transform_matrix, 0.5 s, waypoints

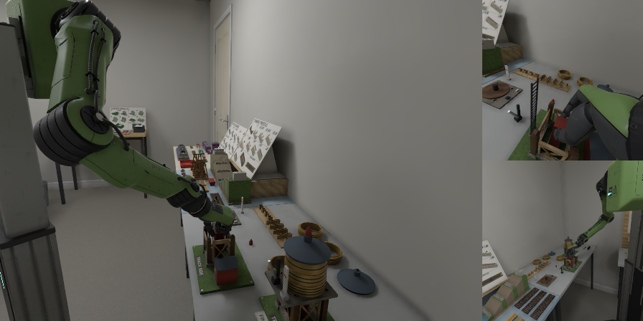R 294 -383 98, 21 28 -94, 83 -56 2, 9, tips 15 30 124, 15 65 125, 7 44 68, -10 38 59. Base. Camera -224 -899 524, 74 62 -26, 65 -76 3
matrix: 0.520 0.828 0.212 0.294 0.781 -0.561 0.276 -0.383 0.347 0.022 -0.938 0.098; gripper: 0.009; thumb: 0.015 0.030 0.124; index: 0.015 0.065 0.125; middle: 0.007 0.044 0.068; ring: -0.010 0.038 0.059
base: 0.000 0.000 0.000

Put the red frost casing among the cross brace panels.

matrix: 0.526 0.823 0.215 0.293 0.777 -0.567 0.273 -0.383 0.346 0.024 -0.938 0.089; gripper: 0.000; thumb: 0.016 0.038 0.122; index: 0.017 0.057 0.123
